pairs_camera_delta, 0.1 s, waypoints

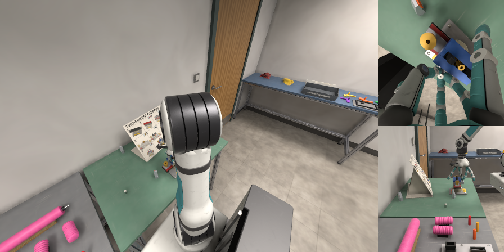R -73 215 783, 3 80 61, 85 -34 40, 7, tips 0 -11 145, 99 -32 141, 6 9 145, -7 10 146, -89 -29 145. Base. Camera 771, 0 -78 -63

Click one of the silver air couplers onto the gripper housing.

position x=+0 y=-2 z=-1 rotation rx=+0.5 ry=+0.1 rz=-0.1 grip=-7 thumb thumb_x=+0 thumb_y=+19 thumb_z=-13 index index_x=+1 index_y=+0 index_z=-1 middle middle_x=-10 middle_y=-14 middle_z=-11 ring ring_x=+11 ring_y=-15 ring_z=-12 little little_x=-1 little_y=+0 little_z=-1 | base forward=+0 left=+0 turn_left=+0.0
